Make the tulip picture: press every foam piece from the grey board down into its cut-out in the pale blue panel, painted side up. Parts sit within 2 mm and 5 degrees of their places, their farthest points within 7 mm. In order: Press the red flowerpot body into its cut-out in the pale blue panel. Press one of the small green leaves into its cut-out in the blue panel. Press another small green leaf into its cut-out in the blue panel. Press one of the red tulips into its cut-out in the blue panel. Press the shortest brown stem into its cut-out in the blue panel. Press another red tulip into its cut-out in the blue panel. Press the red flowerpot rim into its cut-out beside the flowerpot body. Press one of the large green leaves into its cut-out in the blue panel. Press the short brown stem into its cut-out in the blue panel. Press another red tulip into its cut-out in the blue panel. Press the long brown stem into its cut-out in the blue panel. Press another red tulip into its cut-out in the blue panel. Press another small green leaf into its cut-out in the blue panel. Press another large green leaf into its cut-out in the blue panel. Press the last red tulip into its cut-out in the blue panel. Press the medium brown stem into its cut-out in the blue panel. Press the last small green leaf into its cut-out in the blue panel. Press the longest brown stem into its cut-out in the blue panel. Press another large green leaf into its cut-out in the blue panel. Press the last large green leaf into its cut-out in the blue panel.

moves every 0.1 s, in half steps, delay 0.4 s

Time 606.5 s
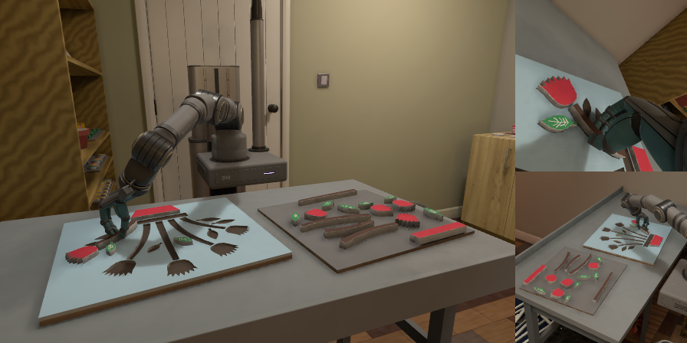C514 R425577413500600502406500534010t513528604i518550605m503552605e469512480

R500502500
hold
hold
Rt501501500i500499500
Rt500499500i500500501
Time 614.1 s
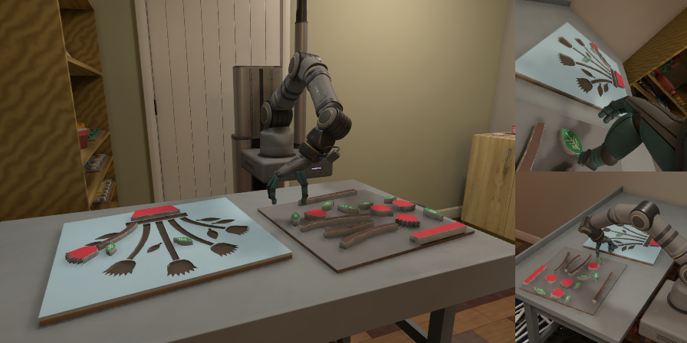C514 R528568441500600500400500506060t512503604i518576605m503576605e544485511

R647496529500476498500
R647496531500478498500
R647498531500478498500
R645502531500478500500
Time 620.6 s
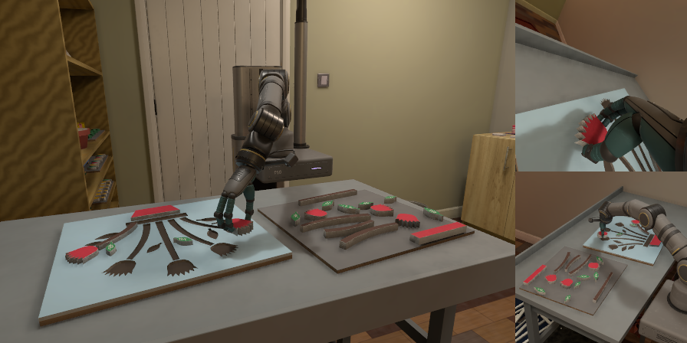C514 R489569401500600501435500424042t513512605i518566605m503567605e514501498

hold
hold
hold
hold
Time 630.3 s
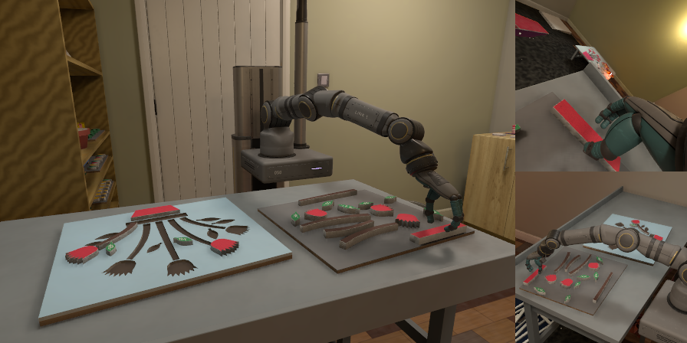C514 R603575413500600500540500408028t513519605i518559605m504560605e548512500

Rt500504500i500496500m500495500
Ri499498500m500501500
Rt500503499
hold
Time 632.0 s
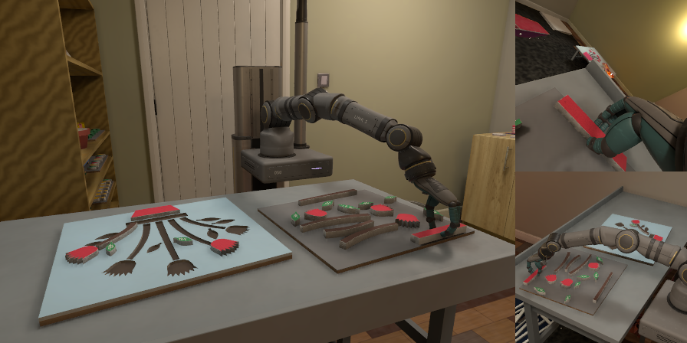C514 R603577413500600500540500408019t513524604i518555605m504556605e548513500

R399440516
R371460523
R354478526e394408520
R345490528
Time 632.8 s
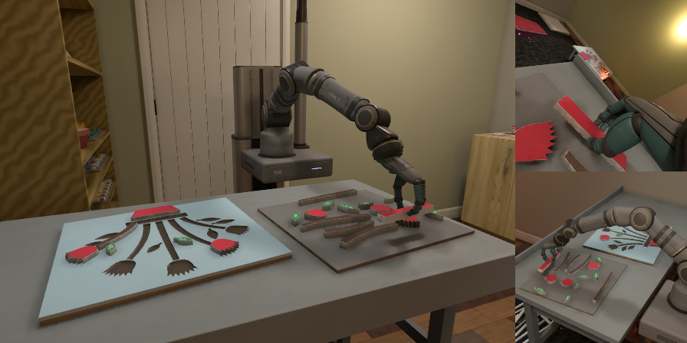C514 R579565416501600499540499408019t512524604i518555605m504556605e529490503

R343500528
R344500526
R346500526
R346500526
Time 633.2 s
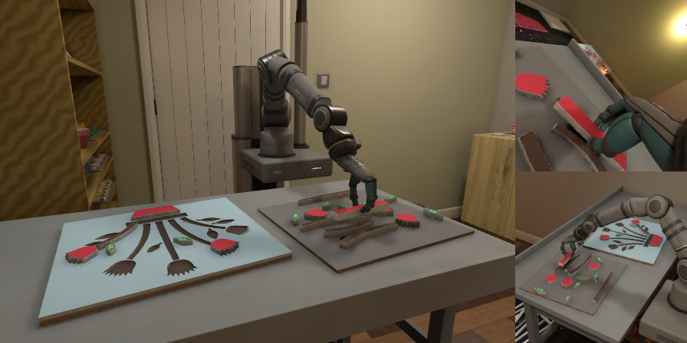C514 R555566421501600500541499409019t512524604i518555605m504556605e513483508

R346500526502498500500
R346500526
R344498526
R344498526e414534554
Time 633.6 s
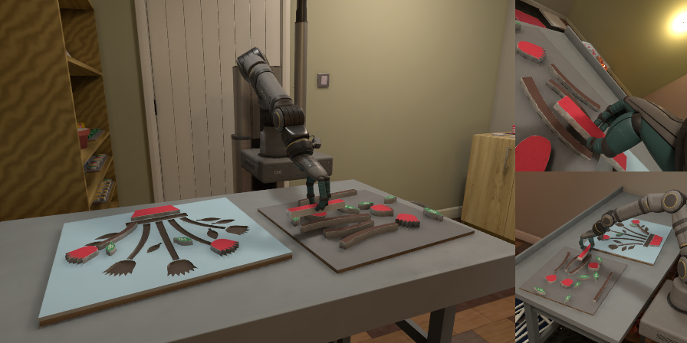C514 R531566425500600500541500409019t512524604i518555605m504556605e497482514

R344498526e420540553
R344500526e427544551
R344500526500500502500
R346500526
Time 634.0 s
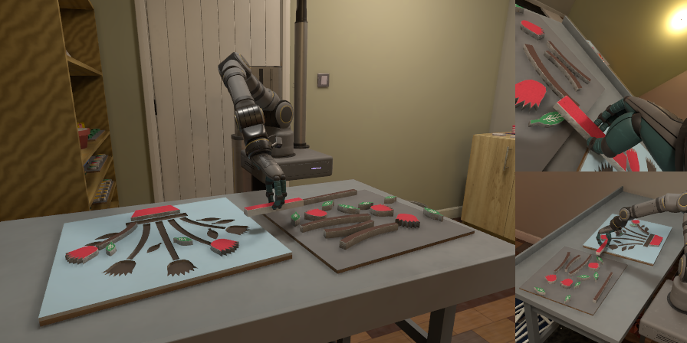C514 R507565429500600500542500409019t512524604i518555605m504556605e483486522

R346500526500498502500
R346500526
R346502526
R348504527
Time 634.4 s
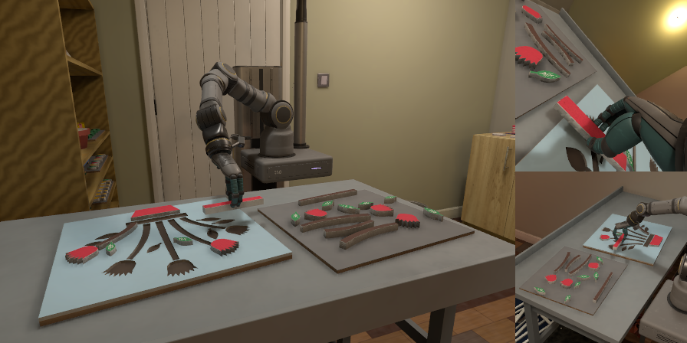C514 R482565433500600500542500409019t512524604i518555605m504556605e472493529

R354516526
R367526522
R397536516
R430538513
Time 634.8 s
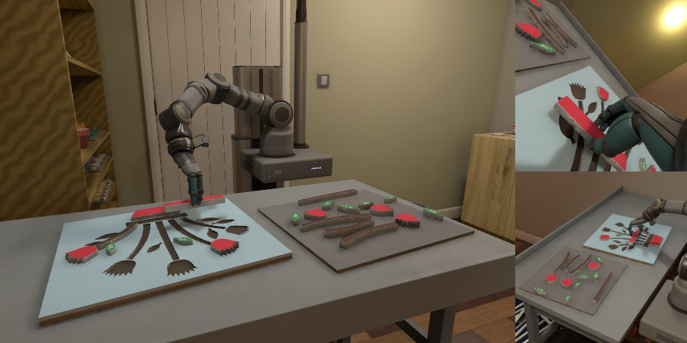C514 R458566437500600500543500410019t512524604i518555605m504556605e466501532

R462530507
hold
hold
hold
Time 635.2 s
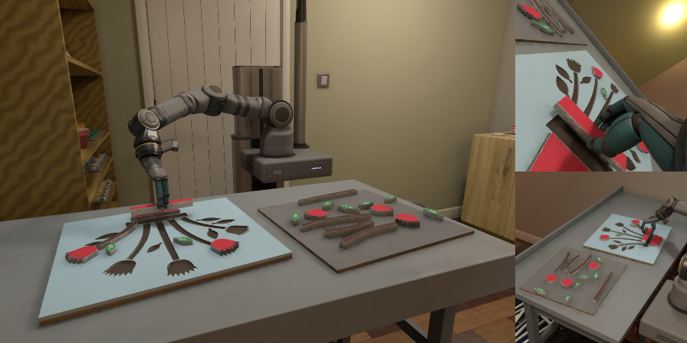C514 R440570440500600500543500410019t512524604i518555605m504556605e465511529

hold
hold
hold
hold
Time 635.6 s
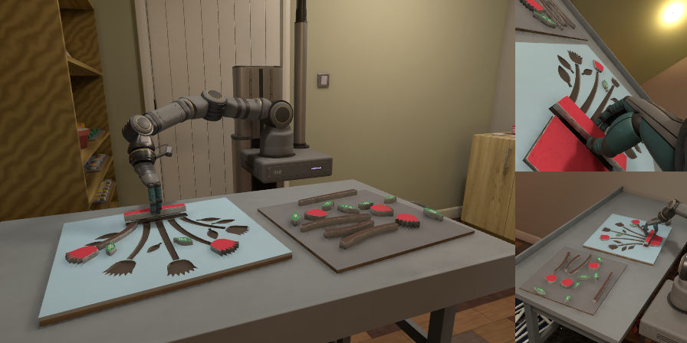C514 R438572440500600500543500410019t512524604i518555605m504556605e465513528

hold
R502498498
hold
R504498499
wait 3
R502502500
R504506501
R504512501500502500500
R504514501
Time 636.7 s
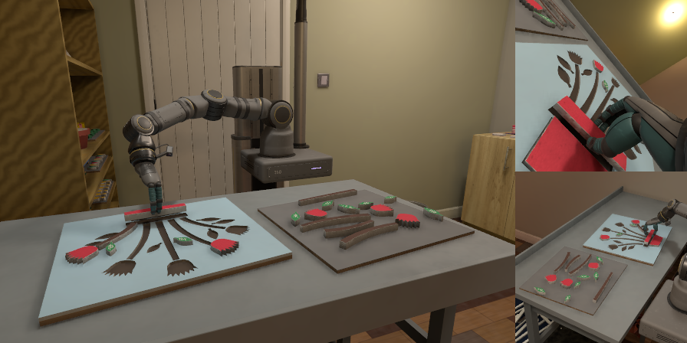C514 R438572440499600500543500410019t512524604i518555605m504556605e465513528

R502514500
R500512500
hold
hold
R502504500
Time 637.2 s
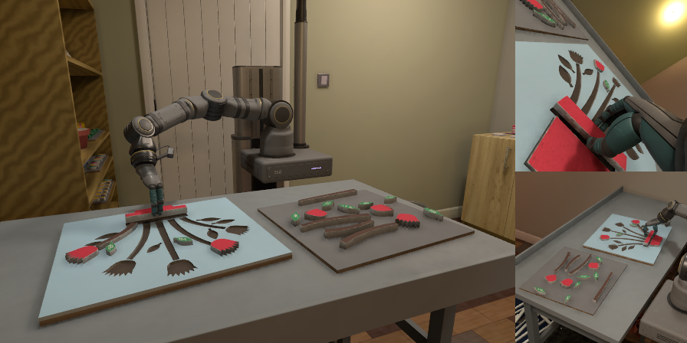C514 R439574441500600500542500409019t512524604i518555605m504556605e465513529

hold
hold
hold
R500500498
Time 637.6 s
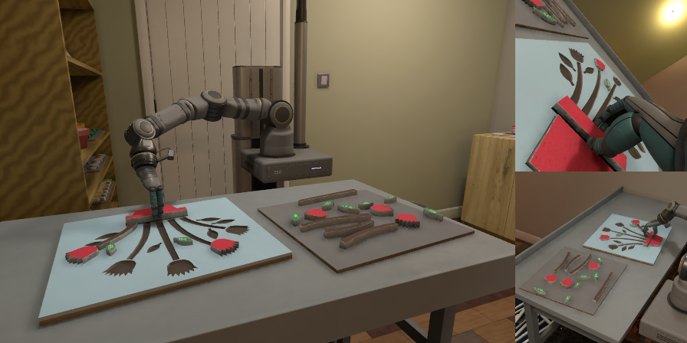C514 R438575441499600500542500409019t512524604i518555605m504556605e465513529

hold
hold
hold
Rt501502500i500498500
Rt500501500i500499500
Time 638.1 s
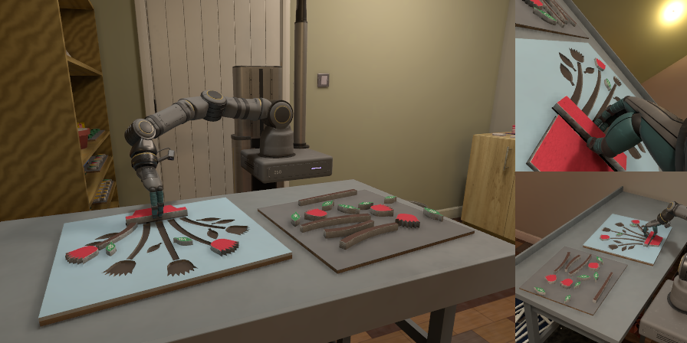C514 R438575441499600500542500409019t512524604i518555605m504556605e465513529

R500502500t500499500i500501500m500501500
R500504500
Rt500498500i500502500m500502500
Rt500497500i500502500m500503500
Rt500496500i500502500
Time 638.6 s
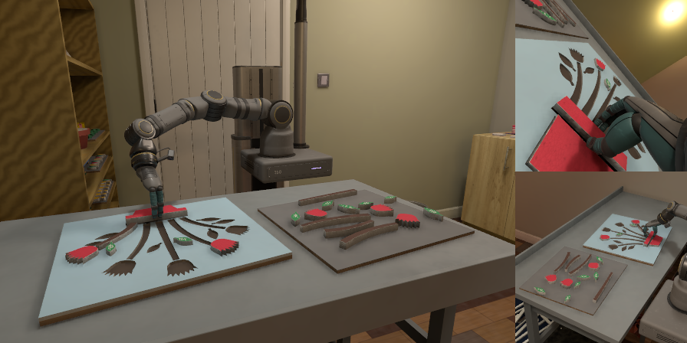C514 R438575441500600500542500409019t513524604i518555606m504556605e465513529

Rt500495500
hold
Rt500495501
R502500500t500495501
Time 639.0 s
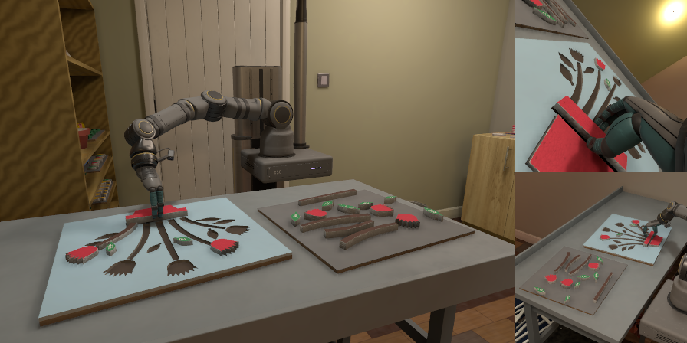C514 R438575441499600500542500409022t513523604i518558606m504559605e465513529

R502496500
R500492500
R500488500502500500500
R500482502504500501500t500500501i500501500
R498482508511500504500t500502500
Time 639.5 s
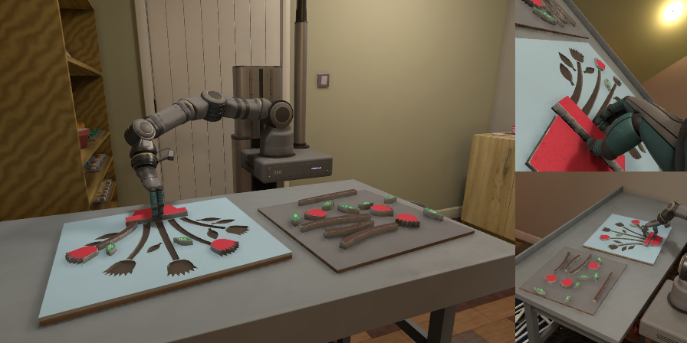C514 R439575440499600500542500409026t512520604i518558606m504560605e465513529

R495484515521500508500
R494490519526500511500
R496494520526500511500
R497504516519500508500
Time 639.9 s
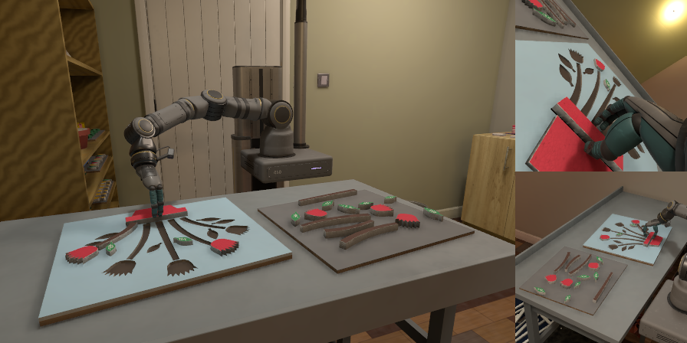C514 R438573441499600501542501409029t512517605i518559606m504560605e465512528

R498510510
R499516504505500503500
R500518500
R500524502
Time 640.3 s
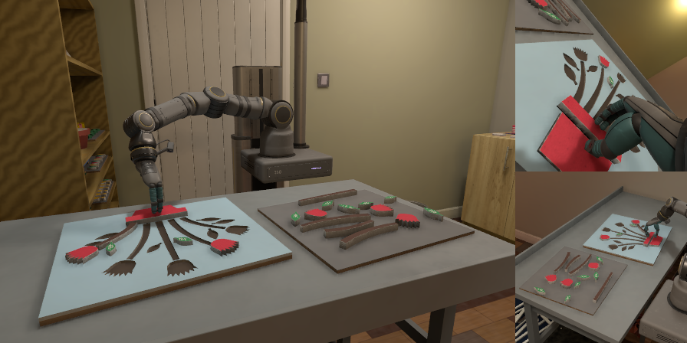C514 R437572444494599514541515410028t513519604i518559606m504560605e467510525

R500526500i500501500
Ri500503500
R500518502m499502500
R500508502i500504501
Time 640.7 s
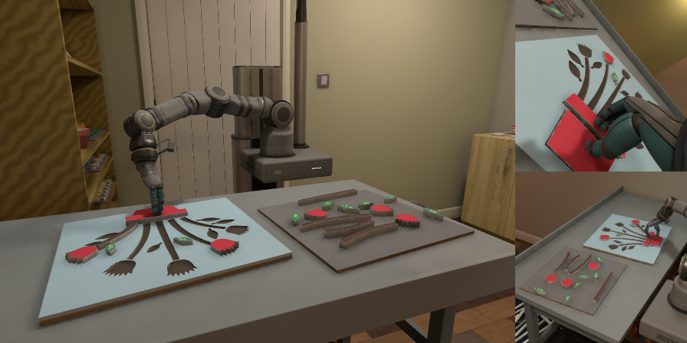C514 R437573445492598517541519411026t513519604i518558605m504559605e468510525

R500496500i500505501
R500484500i500505501m500502501
R500470498i500505501
R500462498500500500500
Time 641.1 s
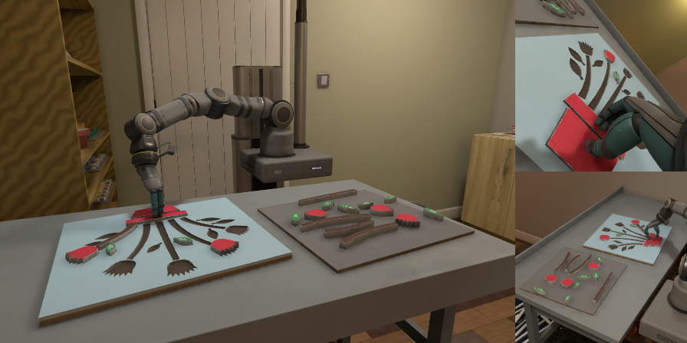C514 R437575445492598517541518411026t513519604i518557604m504558604e467511525

R502462498i500499500m500499500
R502472500i500497500
hold
hold
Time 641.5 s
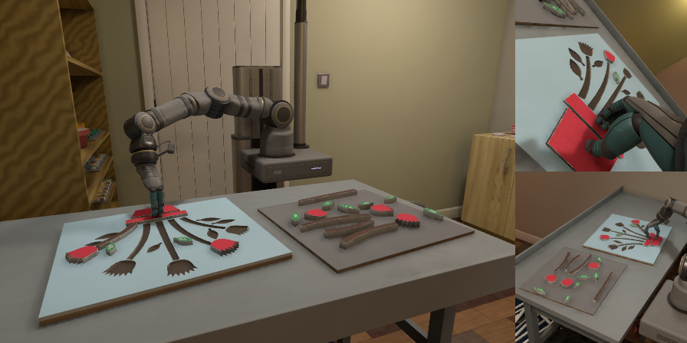C514 R437573445492598517541519411029t513520604i518562606m503561605e468509525

hold
hold
R518498500500496500500t500498500i500502500m500501500
R539498498498492500500t500495500i500505500m500505500
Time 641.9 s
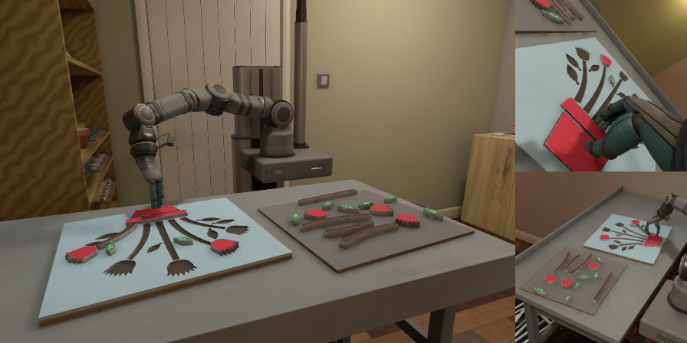C514 R437569445492598517541519411028t513519604i518560606m503560605e468508525

R574498496496482499500t500495500
R607498497494476499500
R631498498494470499500e499454535
R647498499494466499500
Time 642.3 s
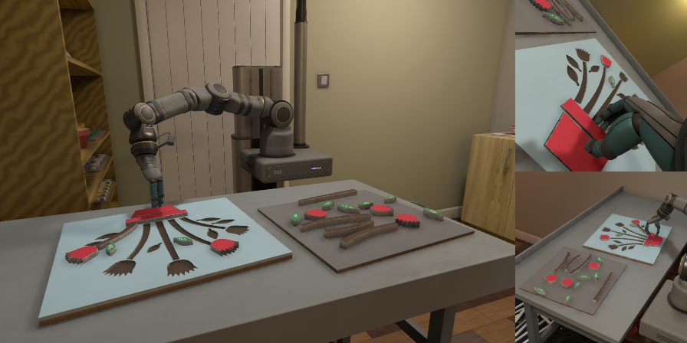C514 R439568445492598517543519411031t513518604i518561606m503561605e468506526

R655498498494464499500
R659498499492464498500
R659498499493464496500
R659498499493464496500
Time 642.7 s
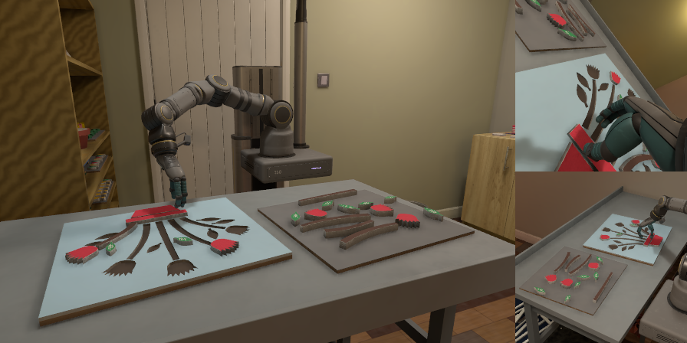C514 R457568444490599513555516418037t512515604i518564606m503565605e468499530

R660496497493464496500
R660496497493464496500e516492479
R658496497493464495500e520496471
R657498499495462495500e521502465
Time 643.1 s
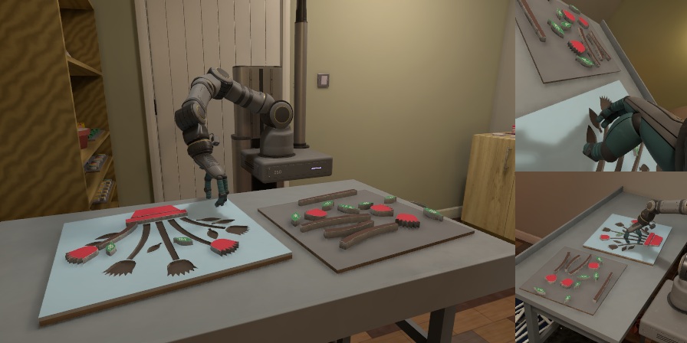C514 R481568444489599507570512430038t512514604i518564606m503565605e470494531

R657498499495462495500
R657498499495462495500
R658498497493464495500
R658498497493464495500
